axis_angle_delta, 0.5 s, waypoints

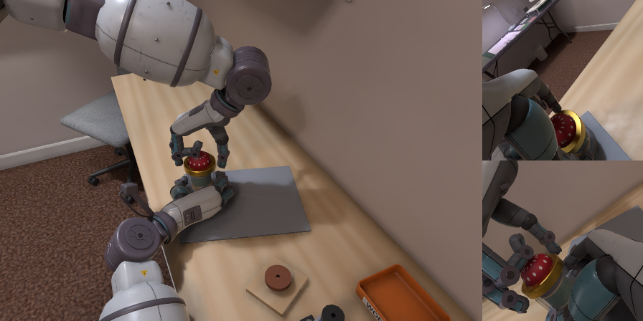R 709 459 35, 33 89 -31, 94 -35 1, 61, tips 22 17 153, 30 98 155, 6 98 155. L 712 466 92, 0 0 -100, 87 -50 0, 53, tips 21 -8 153, 21 -109 155, 9 -55 92. Camera 559 -123 570, 31 72 -63, 91 -42 -2

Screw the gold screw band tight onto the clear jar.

right position: 0.1 0.0 -0.2; rotation: -0.94 -0.30 -0.15 0.2; gripper: 4.6; thumb: -0.2 2.6 -0.4; index: 0.0 -1.8 -0.3; middle: 0.0 -1.1 -0.2
left position: 0.2 0.1 0.0; rotation: -0.01 0.01 1.00 47.8; gripper: 5.3; thumb: 0.0 0.0 0.0; index: 0.0 -0.1 0.0; middle: 0.0 0.1 -0.1
